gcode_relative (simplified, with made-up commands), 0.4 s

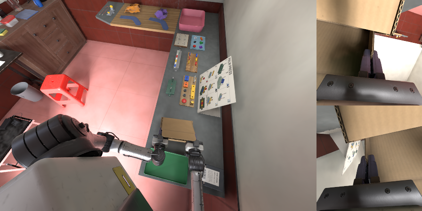R 453 -22 908, 74 59 -34, -62 79 2, 3. L 319 141 909, 72 61 -33, -65 76 -3, 2. Base. Camera 201 45 1629, 29 31 -90, 74 -67 0

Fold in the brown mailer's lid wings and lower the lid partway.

T1 G91 G1 X0.0 Y0.0 Z0.0 A0.0 B0.0 C0.0 S3.6
T2 G91 G1 X-0.3 Y-0.2 Z1.1 A0.1 B-0.2 C0.2 S15.5
